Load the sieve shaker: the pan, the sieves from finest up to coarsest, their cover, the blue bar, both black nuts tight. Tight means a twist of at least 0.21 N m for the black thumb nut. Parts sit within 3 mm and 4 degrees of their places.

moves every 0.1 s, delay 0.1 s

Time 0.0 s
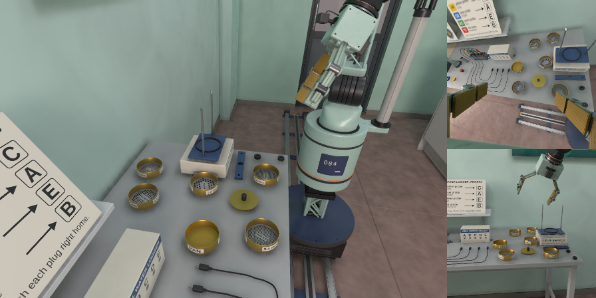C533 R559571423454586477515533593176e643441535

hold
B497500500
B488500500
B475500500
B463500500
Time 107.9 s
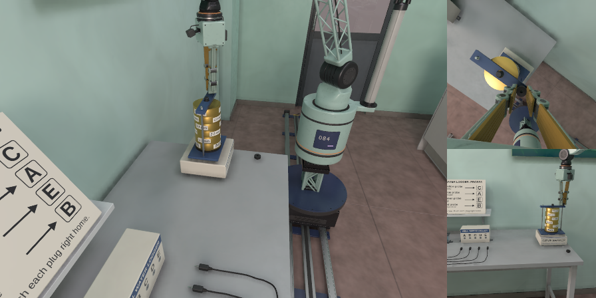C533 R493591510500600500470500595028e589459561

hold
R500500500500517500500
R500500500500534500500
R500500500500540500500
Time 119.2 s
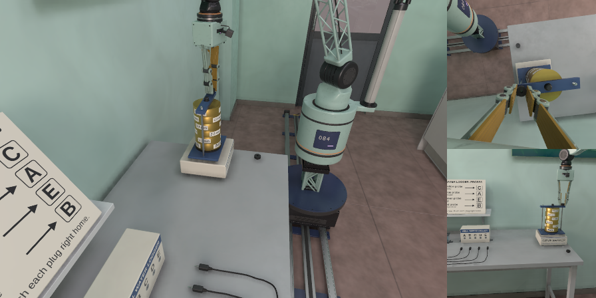C533 R493591510500600500449500414027e589459561

R499500500500540500500
R499500500500540500500
R499500500500539500500
R499500500500539500500
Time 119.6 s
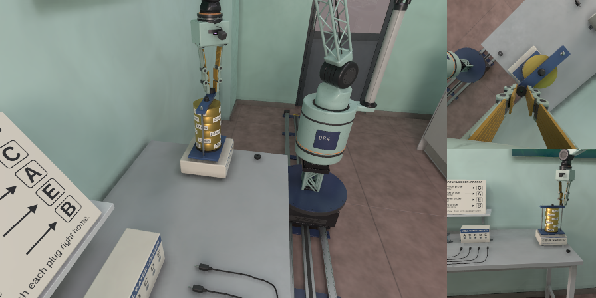C533 R493591510500600500409500459027e589459561

R499500500500540500500
R499500500500540500500
R499500500500539500500
R500500500500539500500
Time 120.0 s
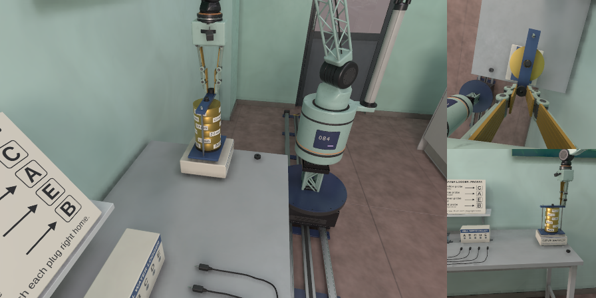C533 R493591510500600500402500520027e589459561

R500500500500540500500
R500500500500536500515
R500500500500524500500
R500500500500512500500
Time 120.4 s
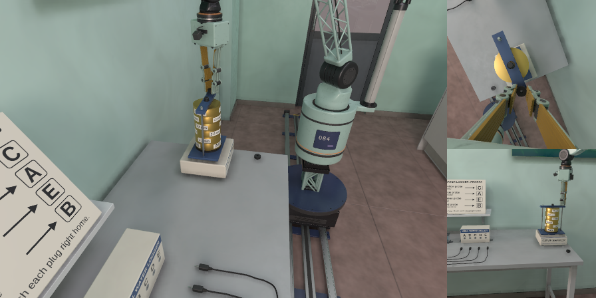C533 R493591510500600500430500571029e589459561

hold
hold
hold
hold
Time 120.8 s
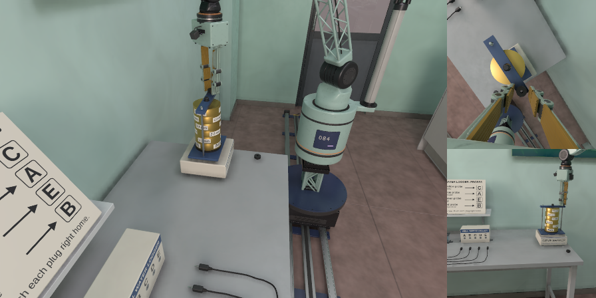C533 R493591510500600500438500579042e589459561

R502489500500498500500
R506478499500493500500
R515478496500482500500
R523487493500471500500
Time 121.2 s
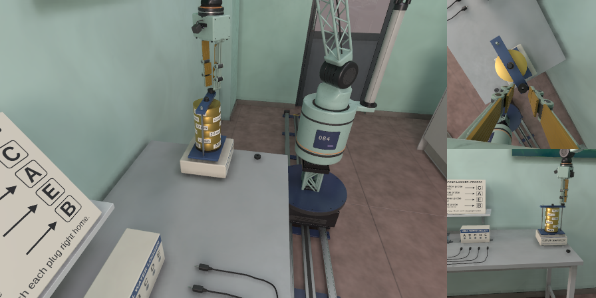C533 R495585510500600500431500573042e591458562

R526498493500467500500
R526506495500466499500
R523514494500466499500
R522517495500466499500
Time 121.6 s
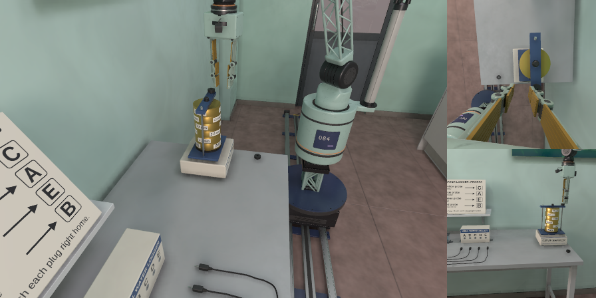C533 R505584507499600500407499536042e599455563

R521519496500466499500
R519522496500467499500
R518524496500467499500
R518526497500466500500
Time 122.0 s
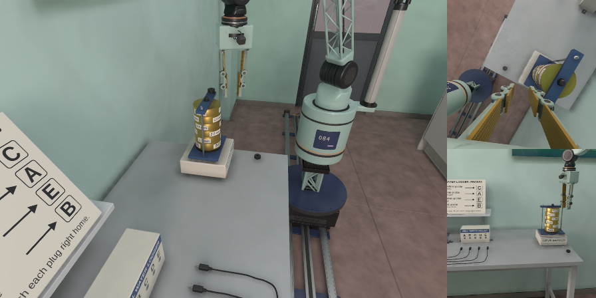C533 R515594505500600500402500478042e602454561

R518527496500466500500
R517527497500467499500
R516528497500467499500
R517528497499466499500
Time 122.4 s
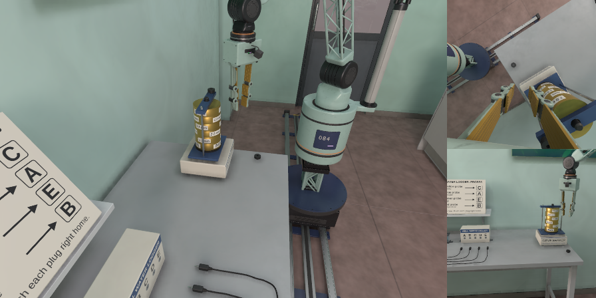C533 R522607503500600501427500432042e602454559

R517528497499466500500
R516529497499466500500
R516529497500466500500
R516530497500467500500
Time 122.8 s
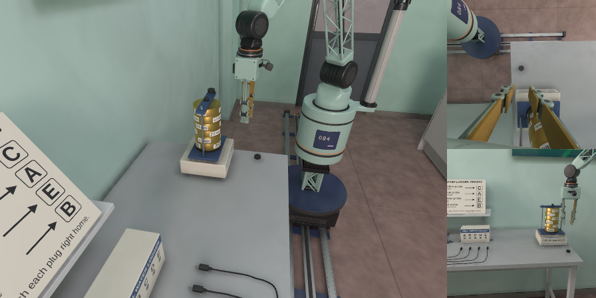C533 R530620502500600500472500404042e601456555

R517531496499467500500
R516532497499466500500
R516533498500466499500
R516534497500467499500
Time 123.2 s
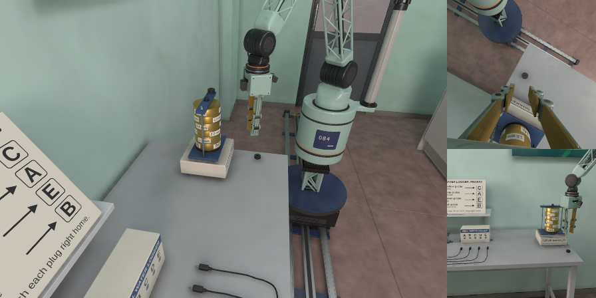C533 R537634500500600500524500403042e597459549

R515536497499470500500
R513536498499474500500
R508529499499483500500
R504520499499493500500
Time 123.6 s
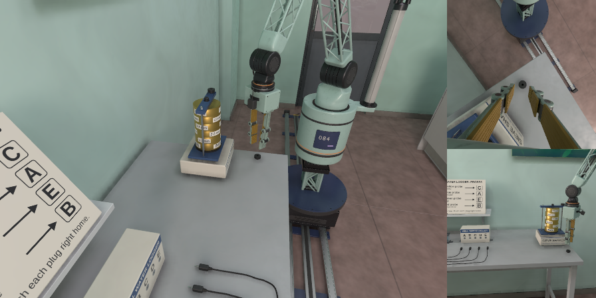C533 R543650499500600501563500422042e591465541

R502510500500498500500
hold
hold
hold
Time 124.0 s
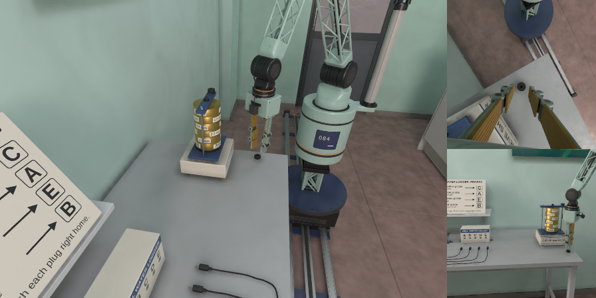C533 R544654499500600501566500425042e589467537

R500509500
R500518500
R499522500
R500518501
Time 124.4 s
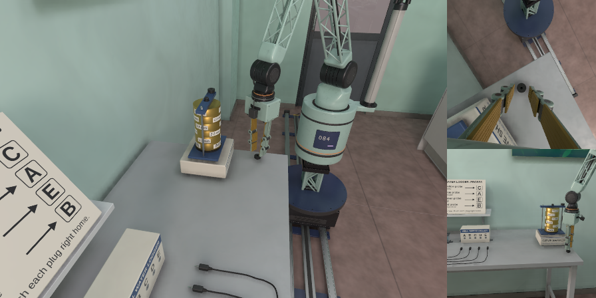C533 R544659499500600501566500425042e586469535

R500514500
R500512500
R500506500
R500502500
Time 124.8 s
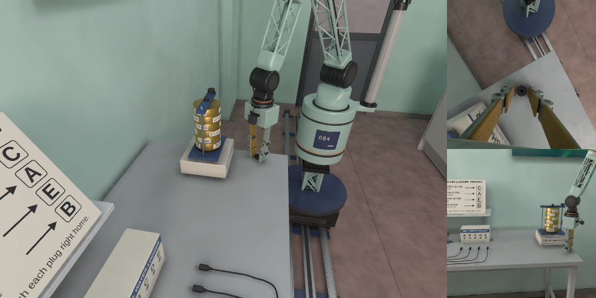C533 R544665499500600501566500424042e582473532

hold
R500500500500500500470
hold
hold
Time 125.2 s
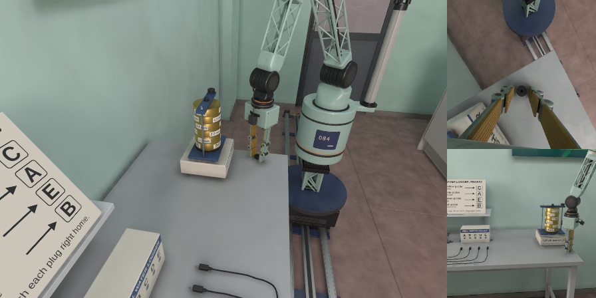C533 R544665499500600500566500424042e582474531

hold
hold
hold
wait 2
R499488499500499500500
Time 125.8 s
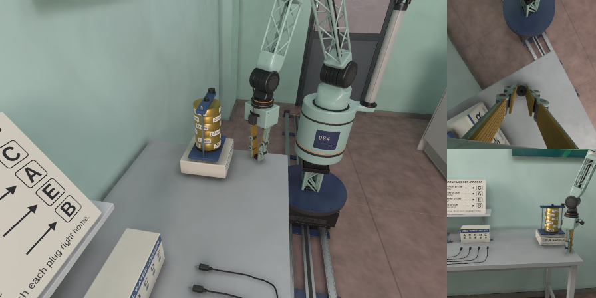C533 R544665499500600500566500424027e582474531

R498474498500496500500
R494461496500489500500
R489455493500482500500
R485452490500475499500
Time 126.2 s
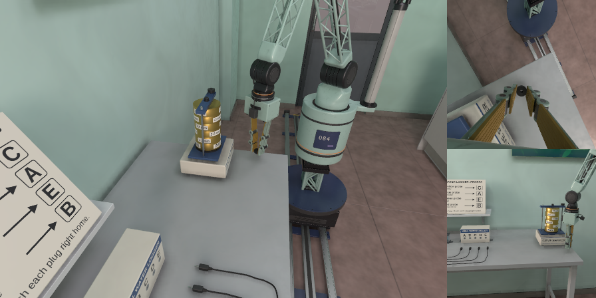C533 R543657498499600500569500428027e588468537

R481453487501469499500
R479457486501466499500
R479459486500466500500
R479462486500466500500
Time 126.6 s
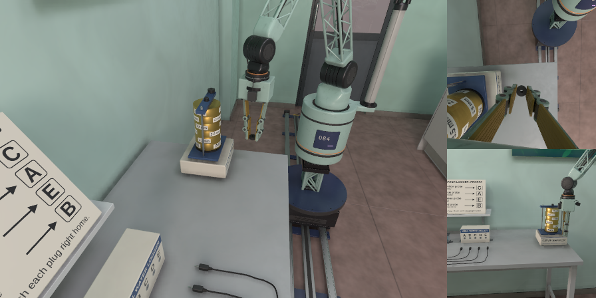C533 R535634493500600500595500468027e595462544

R479463486500465500500
R478465486500465501500
R478466486500466501500
R479467486500466500500
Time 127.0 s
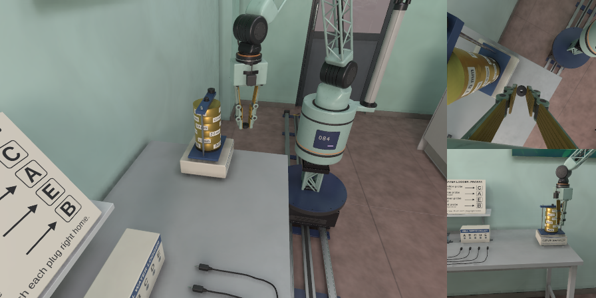C533 R527619488500600500599500515027e597460547

R478468487500465500500
R477468487500465500500
R477469487500466500500
R476472487500466500500
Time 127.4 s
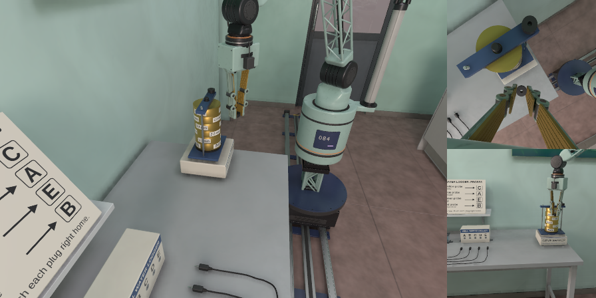C533 R518604482500600500578500563027e596460547

R474474488499465501500
R472477489499465501500
R471479490500466500500
R469483491500466500500
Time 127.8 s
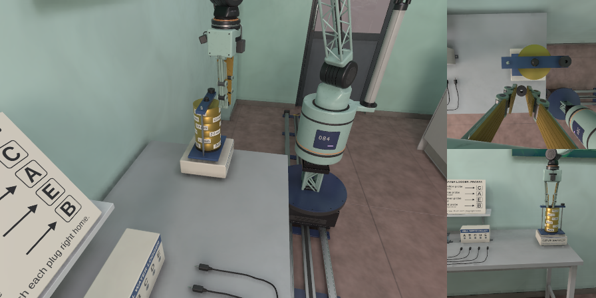C533 R505590477500600500528500596027e591463545

R468487492500466501500
R468491493499467501500
R470496493499471501500
R479505496499480501500
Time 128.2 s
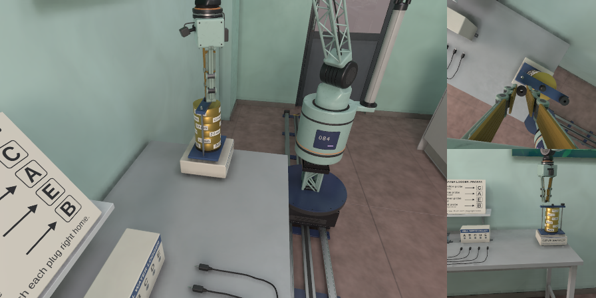C533 R492583473501600500477500597027e583469541

R488511498500488501500
R495509499
hold
hold
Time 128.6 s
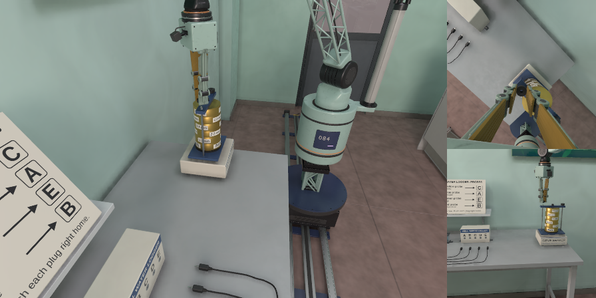C533 R485586472501600500457500590027e578472539

hold
R499505500
R499508500
R500509500
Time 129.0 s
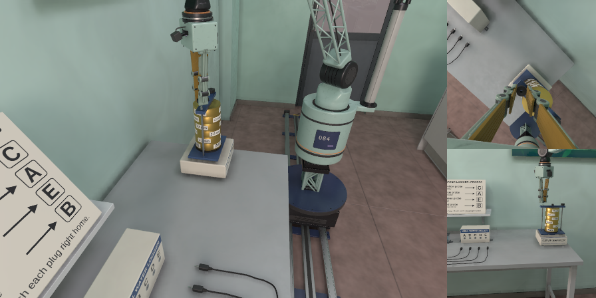C533 R485586472500600500457500590027e578472539

R501507501
R500506500
R499504500
R499502500
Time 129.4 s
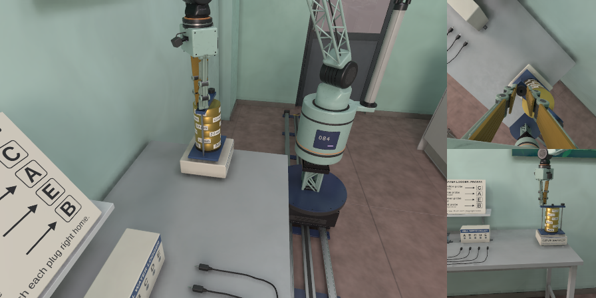C533 R486590472500600500457500590028e577473539

hold
hold
R499502500499517500500
R499502500499534500500
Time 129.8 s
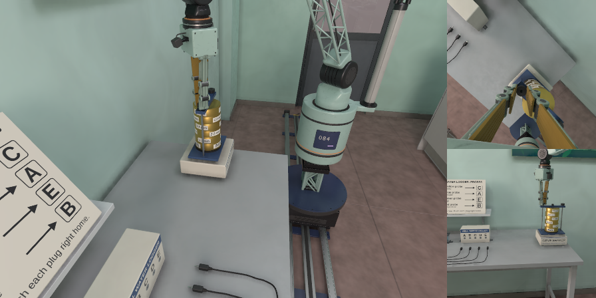C533 R486590472500600500460500592027e577473539

R499502500500540500500
R499502500500540500500
R499502500500540500500
R499502500500540500500
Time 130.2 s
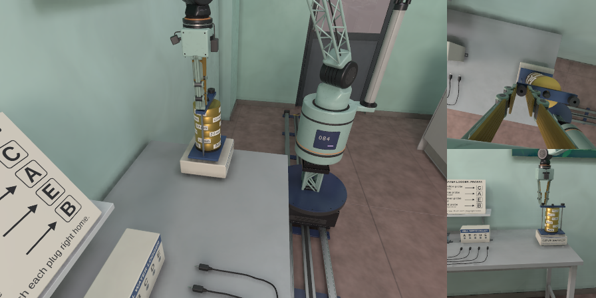C533 R486590472500600500520500598027e577473539

R499502500500540500500
R499502500500540500500
R499502500500540500500
R500502500500540500500
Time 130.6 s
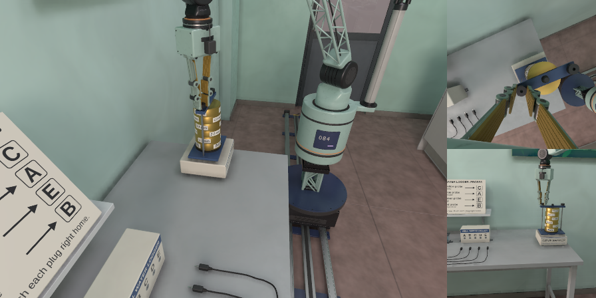C533 R486590472500600500573500569027e577473539

R500502500500541500500
R500502500500541500500
R500502500500540500500
R500502500500540500500
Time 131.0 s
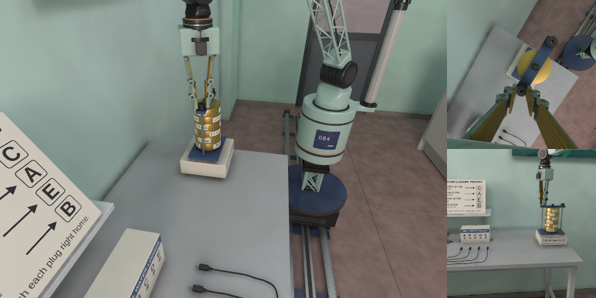C533 R486590472500600500599500513027e577473539

R500502500500540500500
R500502500500540500500
R500502500500540500500
R500502500500541500500
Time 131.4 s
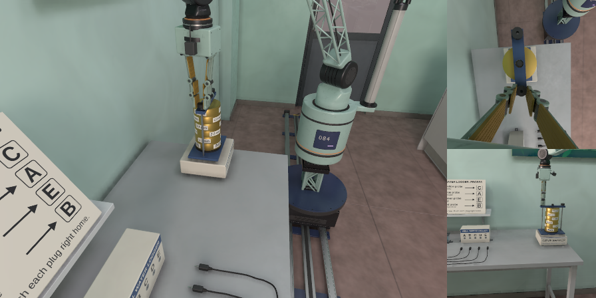C533 R485590472500600500589500454027e577473539

R500502500500541500500
R500502500500540500500
R500502500500540500500
R500502500500540500500
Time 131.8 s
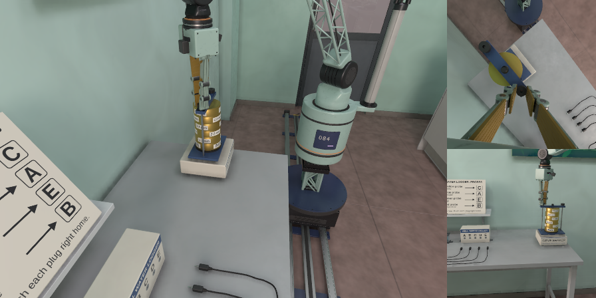C533 R485590472500600500545500411027e577473539

R500502500500540500500
R500502500500540500500
R500502500500541500500
R500502500500541500500
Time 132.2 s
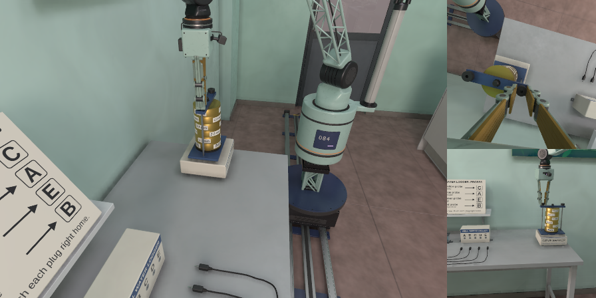C533 R485590472500600500485500401027e577473539

R500502500500540500500
R500502500500540500500
R500502500500540500500
R500501500500540500500
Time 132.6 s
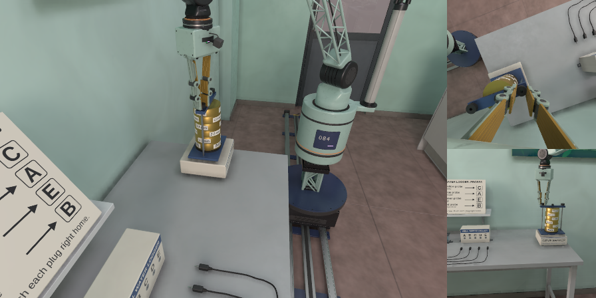C533 R485590472500600500431500428027e577473539

R500501500500540500500
R500501500500540500500
R500501500500540500500
R500501500500540500500
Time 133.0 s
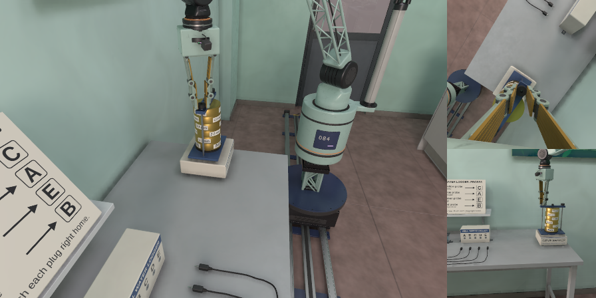C533 R485590472500600500402500482027e577473539

R500501500500540500500
R500501500500540500500
R500501500500540501500
R500501500500535501510
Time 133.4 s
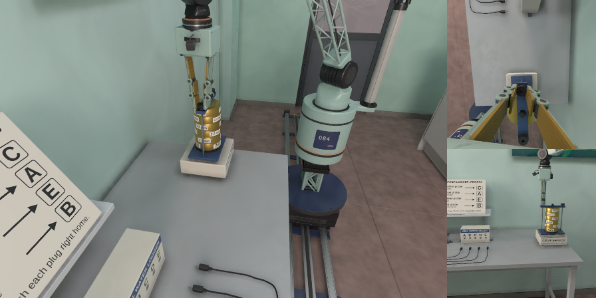C533 R486590472500600500410500543027e577473539

R500501500500523500509
R500501500500507500500
R500500500500484501500
R500499500500466501500
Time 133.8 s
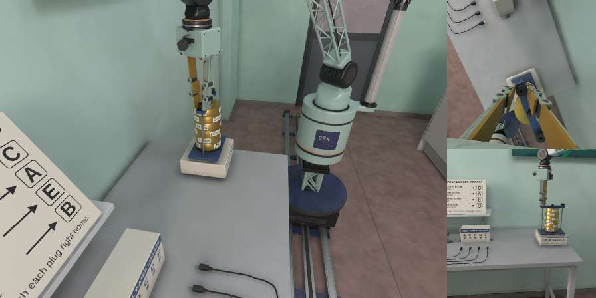C533 R485591472500600500423500563037e577473539

R500499500500460500500
R500500500500460500500
R500500500500460500500
R500500500500460500500
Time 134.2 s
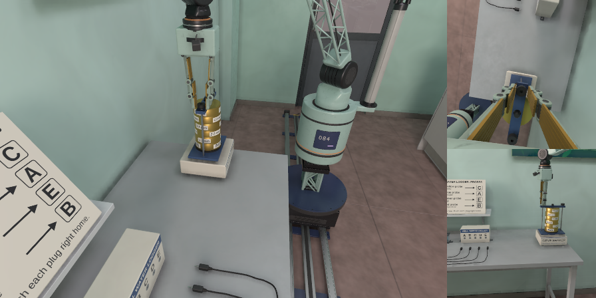C533 R485590472500600500400500508037e577473539

R500500500500461500500
R500500500500461500500
R500500500500461500500
R500500500500460500500
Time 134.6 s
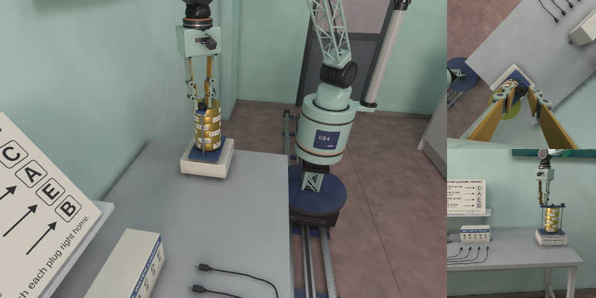C533 R485590472500600500411500455037e577473539

R500500500500460500500
R500500500500461500500
R500500500501461500500
R500500500500460500500
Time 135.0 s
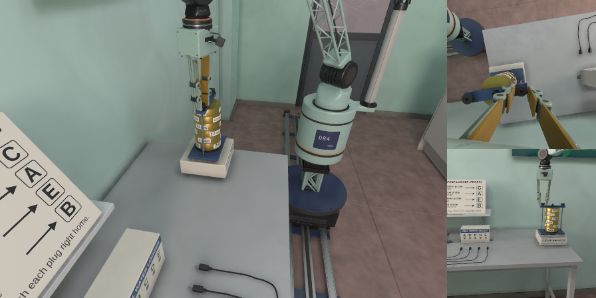C533 R485590472500600500460500408037e577473539

R500500500500460500500
R500500501500461500500
R500500499500461500500
R499500500500461500500
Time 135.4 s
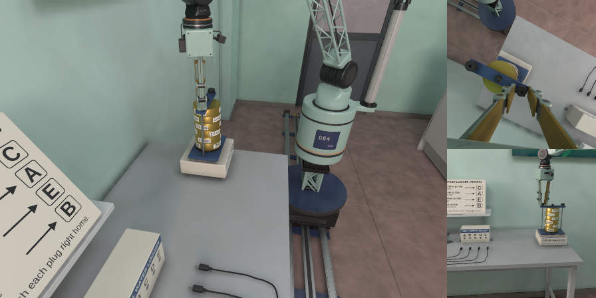C533 R486590472500600500521500402037e577473539

R500500500500460500500
R500500500500460500500
R500500500500461500500
R500500500500461500500
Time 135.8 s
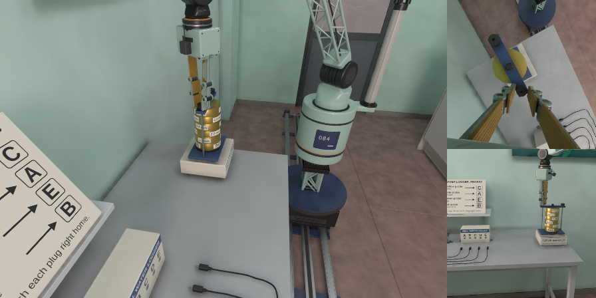C533 R485590472500600500574500432037e577473539

R500500500500460500500
R500500500500460500500
R500500500500461500500
R500500500500461500500
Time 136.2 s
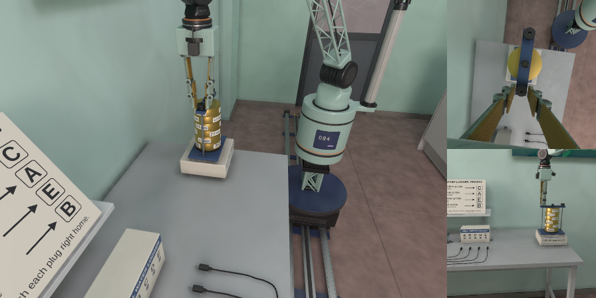C533 R485590472500600500599500488037e577473539

R500500500500460500500
R500500500500460500500
R500500500500461500500
R500500500500461500500
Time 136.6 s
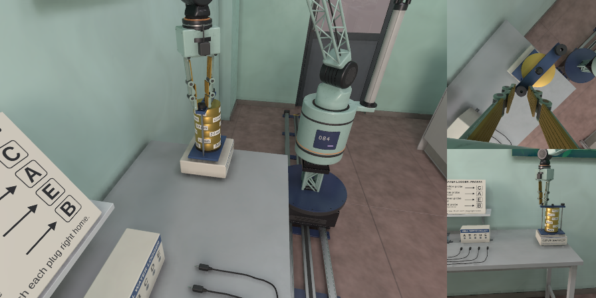C533 R485590472500600500588500548037e577473539

R500500500500460500500
R500500500499461500500
R500500500499461500500
R500500500500460500500
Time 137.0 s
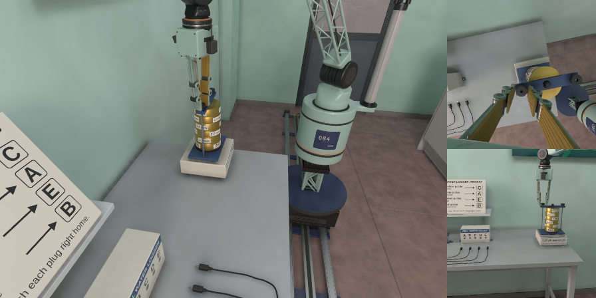C533 R485590472500600500544500590037e577473539

R500500500500460500500
R500500500500461500500
R500500500500461500500
R500500500500466500475
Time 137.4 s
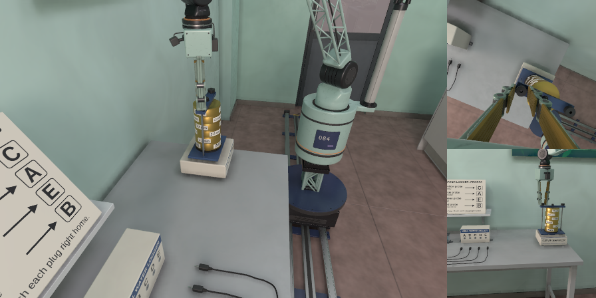C533 R485590472500600500484500599037e577473539

R500500500500479500500
R500500500500490500500
hold
hold
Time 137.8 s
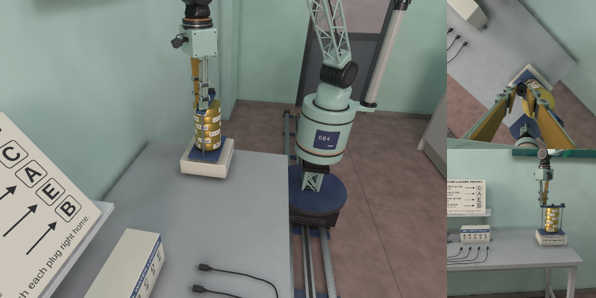C533 R485590472500600500456500590028e577473539

hold
hold
R500500500500517500500
R500500500500535500500
R500500500500540501500
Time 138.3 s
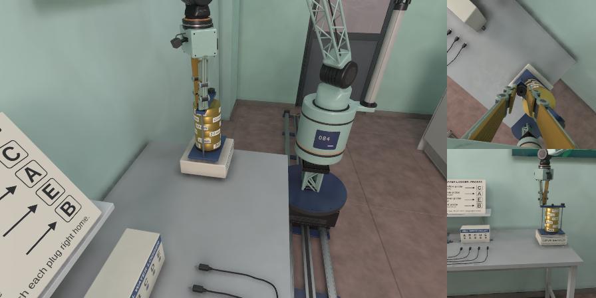C533 R485590472500600500466500594028e577473539

R500500500500539500500
R500500500500539500500
R500500500500540500500
R500500500500540500500
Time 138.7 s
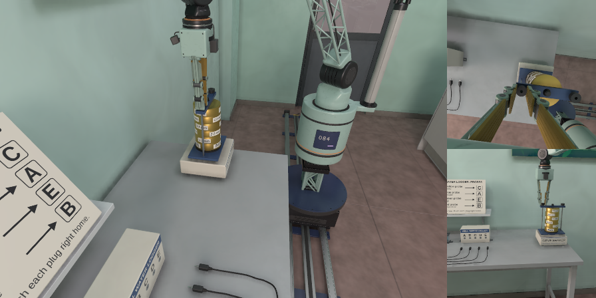C533 R485590472500600500527500596028e577473539

R500500500500539500500
R500500500500539500500
R500500500500540500500
R500500500500540500500
